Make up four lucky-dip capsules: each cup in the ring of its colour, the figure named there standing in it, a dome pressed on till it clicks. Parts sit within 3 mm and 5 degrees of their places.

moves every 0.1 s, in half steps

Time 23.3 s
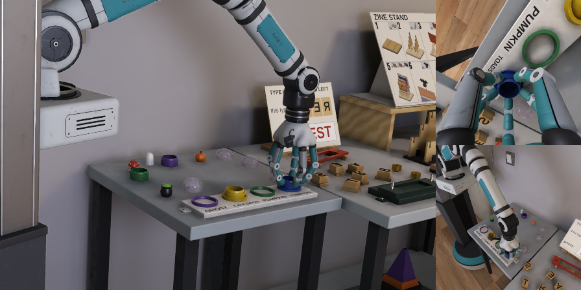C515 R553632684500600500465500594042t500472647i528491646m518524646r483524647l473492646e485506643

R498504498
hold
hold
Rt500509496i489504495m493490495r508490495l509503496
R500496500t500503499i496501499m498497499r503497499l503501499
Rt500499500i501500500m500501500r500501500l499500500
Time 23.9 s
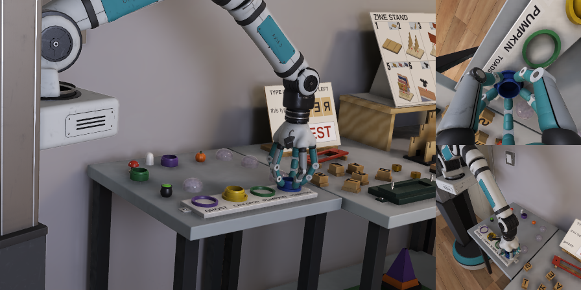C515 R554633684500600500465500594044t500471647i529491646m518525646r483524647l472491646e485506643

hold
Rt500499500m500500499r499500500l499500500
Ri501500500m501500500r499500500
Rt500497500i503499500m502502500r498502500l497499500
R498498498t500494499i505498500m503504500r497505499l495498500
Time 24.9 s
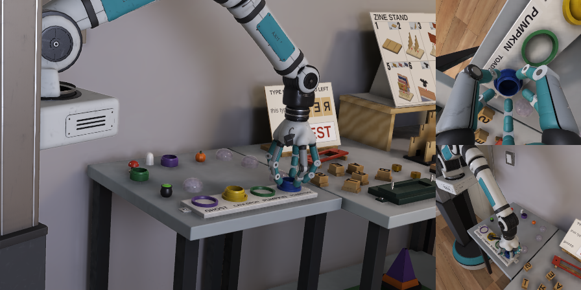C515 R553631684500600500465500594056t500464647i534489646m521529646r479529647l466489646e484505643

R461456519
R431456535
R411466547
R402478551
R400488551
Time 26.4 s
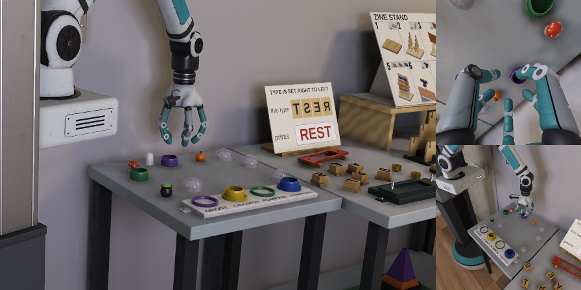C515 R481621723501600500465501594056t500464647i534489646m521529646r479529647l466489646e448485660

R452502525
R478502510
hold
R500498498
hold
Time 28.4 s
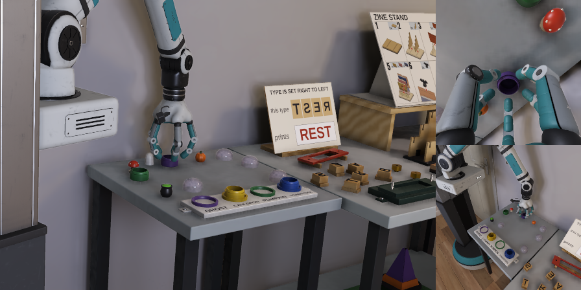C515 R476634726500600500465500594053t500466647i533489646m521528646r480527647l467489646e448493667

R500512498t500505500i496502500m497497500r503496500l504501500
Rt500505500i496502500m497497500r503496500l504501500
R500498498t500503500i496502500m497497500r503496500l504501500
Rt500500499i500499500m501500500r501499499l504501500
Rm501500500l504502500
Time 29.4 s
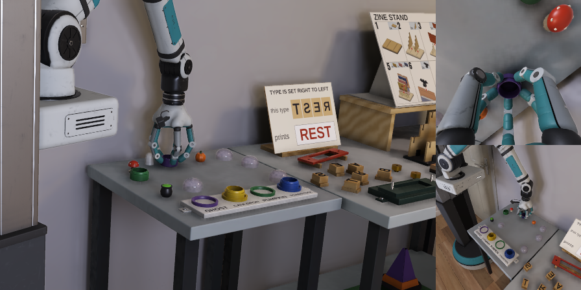C515 R476636725500600500465500594042t500472646i529491646m517525646r483523646l474491646e448494667

R504468489r511486493
R512462460
R521464427
R530472406
R531482398
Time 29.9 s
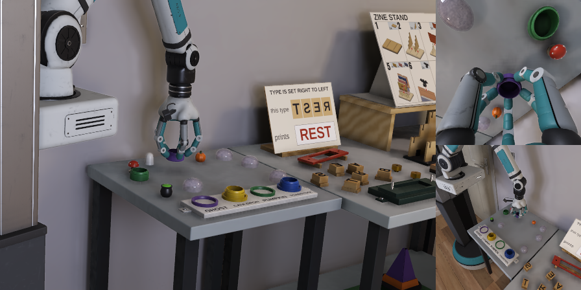C515 R481627710500600500465500594042t500472646i529491646m517525646r483523647l474491646e449484658

R532490396
R532494396
R532494396
R532496394
R532498394i485506493m492486494
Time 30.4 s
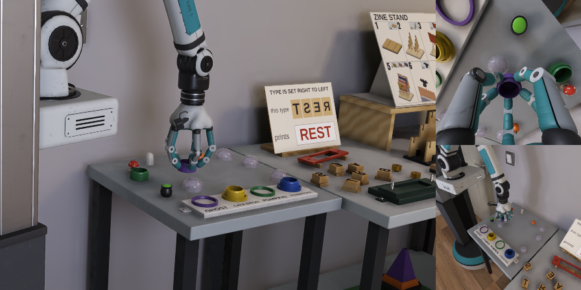C515 R489626685500600501465499594042t500472646i529491646m517525646r483523647l474491646e453477644

R532500394
R534500397
R532500396
R531502400
R530506406
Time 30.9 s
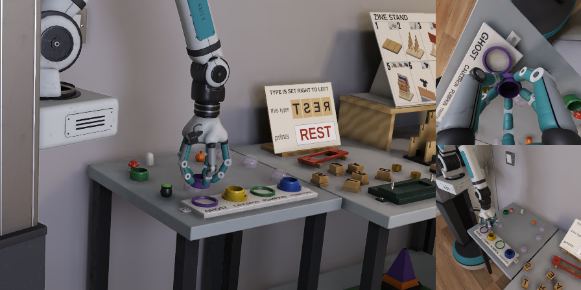C515 R498627655500600501465499594042t500472646i529491646m518525646r483523647l474491646e459473631

R521508427
R513508450
R507504475
hold
hold
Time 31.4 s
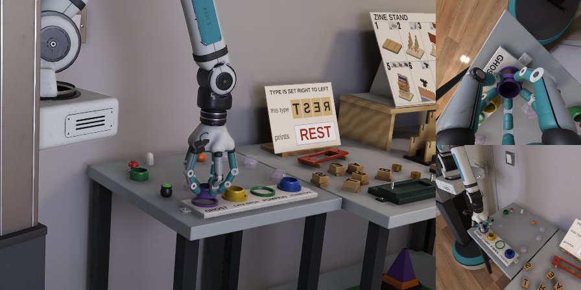C515 R501628646500600500465500594042t500472646i529491646m518525646r483523647l474491646e463474626

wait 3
Ri485507493m491486493r511487493l513504494
hold
R496500499
hold
hold
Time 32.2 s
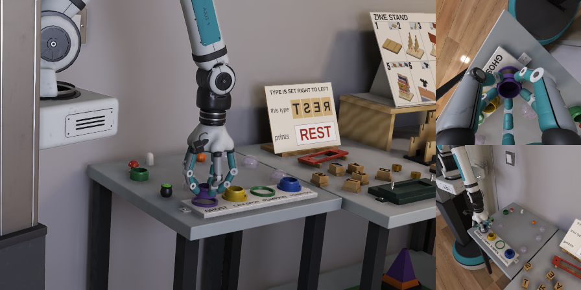C515 R501629647500600500465500594042t500472646i529491646m518525646r483523647l474491646e463474627

hold
R498506498
R498512498
R498514498
R498512500
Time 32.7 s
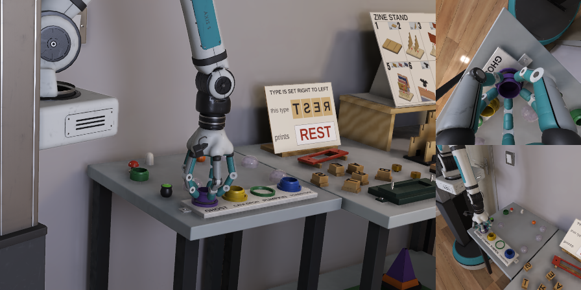C515 R501631647500600500465500594042t500472646i529491646m518525646r483523647l474491646e464475627

R498512500
R498510498
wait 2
R498500498
hold
Rt500508497i488506495m494489495r508490495l510503496
Rt500503499i496502499m498496499r503497499l503501499
R498498500t500499500i501500500m500501500r500501500l499500500
hold
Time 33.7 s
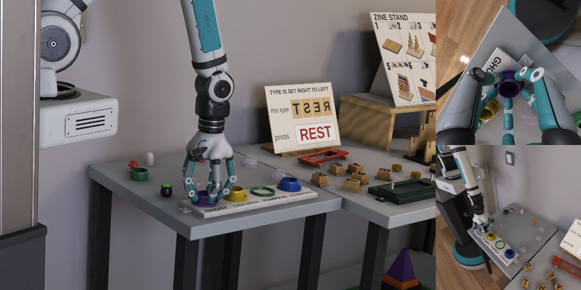C515 R501633647500600500465500594045t500470647i530490647m518526647r482524647l472491646e466476628

Rt500499500m500501500r500501500
Ri501500500m501500500r500501500l499500500
R500498498t500497500i503499500m502502500r498502500l497499500
Rt500494500i505498500m503504500r496505500l494498500
Rr497504499
Rt500497500i501499500m501502500
R498496498m500499500
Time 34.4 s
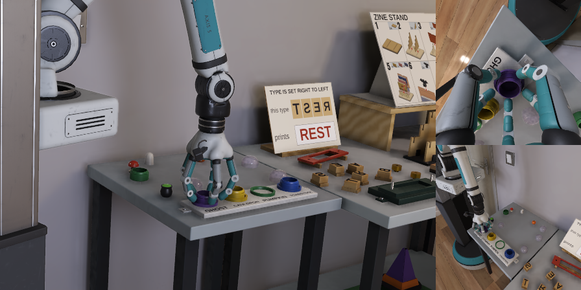C515 R501633647500600500465500594056t500464647i535488647m521530647r479529647l467489646e466476628

R498482500m500499500
R493466503
R475454523
R453452547
R435462566
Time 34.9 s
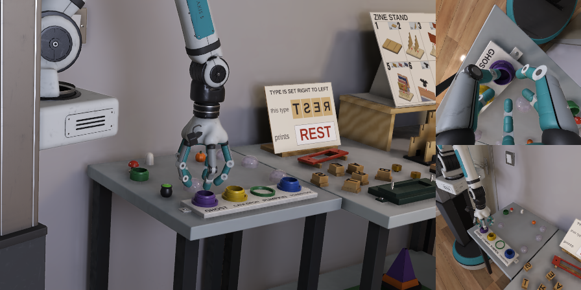C515 R496624652500600500465500594056t500464647i534488647m521529647r479529646l466489646e457471628

R427478577
R422488580
R422492578
R422494578
R424496580
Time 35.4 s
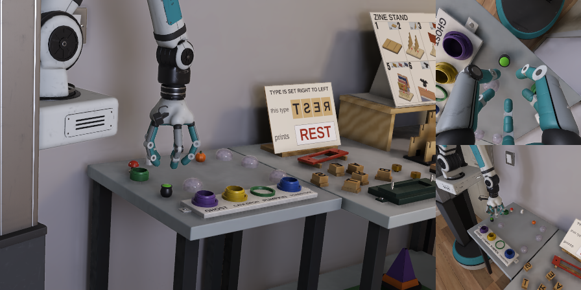C515 R476621673501600499465501594056t500464647i534488647m521529647r479529646l466489646e444468636

R424500578
R430502573
R445502556
R464504537
R482502517
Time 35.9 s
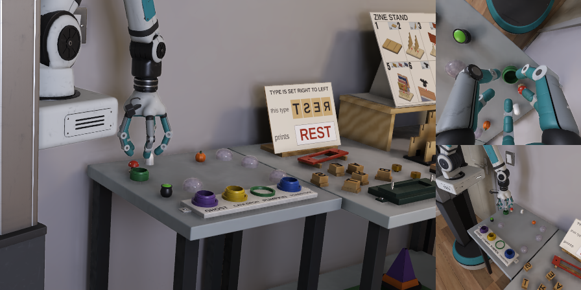C515 R460621690501600499465501594056t500464647i534488647m521529647r479529646l466489646e437470645

R495500503
R500498498
R500498498
hold
hold
R500514498
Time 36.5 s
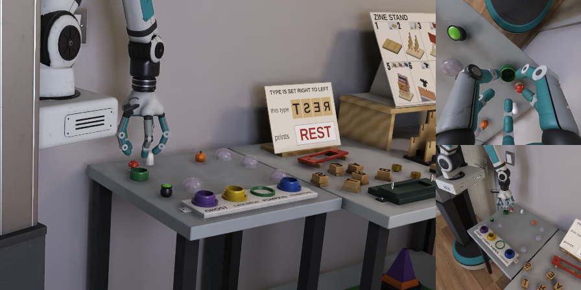C515 R459621691500600500465500594056t500464647i534488647m521529647r479529646l466489646e437470645

R500532498
R500550498
R500560498t500502500i498501500m499499500r501499500l501500500
R501550496t500506500i495502500m497496500r503496500l504501500
R501532496
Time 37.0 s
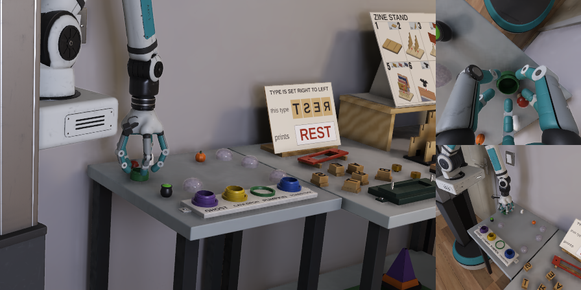C515 R459634691500600500465500594053t500466647i533489647m520528647r480528646l467489646e441478654

R501512496t500506500i495502500m497496500l504502500
Rt500506500i495502500m497496500r503496500l504502500
Rt500501500i495502500m499500500
R500500498i500500499r499500500l504501500
Rt500506497i494502497m496494497r503495497l505501498
Rt500511496i488504495m492489495r507491495l510503496
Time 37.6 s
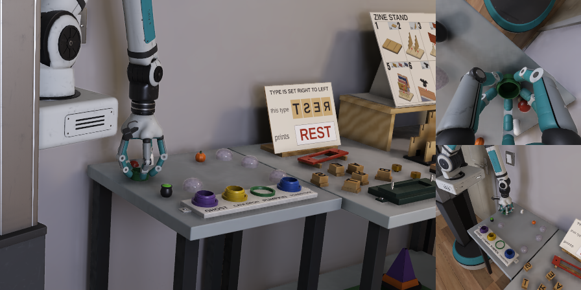C515 R459636691500600500465500594044t500471647i528491647m518525647r482525646l472491646e442479656

Rt500513494i483505492m490485492r510487493l514505493
Rt500512495i484505493
R500496498
R501482496m491486493
R507468495
R533458489
R563456482
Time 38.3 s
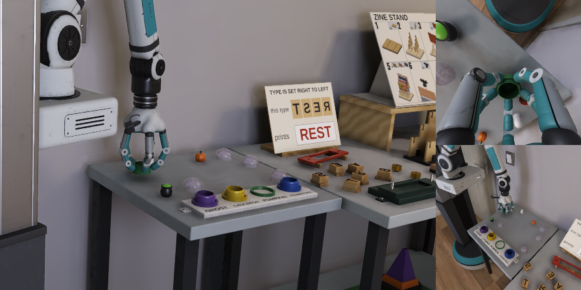C515 R462631690500600500465500594043t500472646i527492646m517525646r482525646l472491646e442476651

R585464477
R596478473
R602488472
R602492470
R602494472
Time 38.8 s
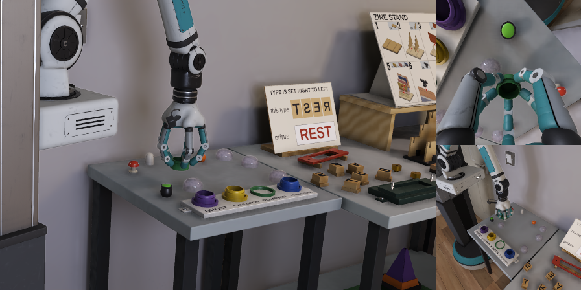C515 R487625684499600500465500594043t500472646i527492646m517525646r482525646l472491646e452475643

R602496472
R602500472
R602502472
R602502472
R600504472
